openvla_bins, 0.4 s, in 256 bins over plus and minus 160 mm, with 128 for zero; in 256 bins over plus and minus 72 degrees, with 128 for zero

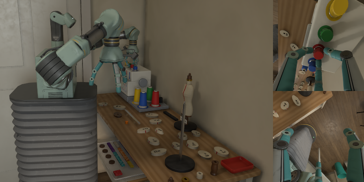R -98 -29 1102, -2 96 29, -60 22 -77, 142, tips 0 -82 147, 71 41 147, -71 41 147. L -31 -197 2102, -3 96 29, 30 -27 92, 34, tips 0 25 146, 22 -12 147, -22 -12 147. Base. Camera 696, 3 -96 -29

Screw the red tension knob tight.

128 128 128 128 128 128 255 128 128 128 128 128 128 128 128 128 128 128 128 130 48 103 61 128 128 128 128 128 128 128 128 128 128 128 128
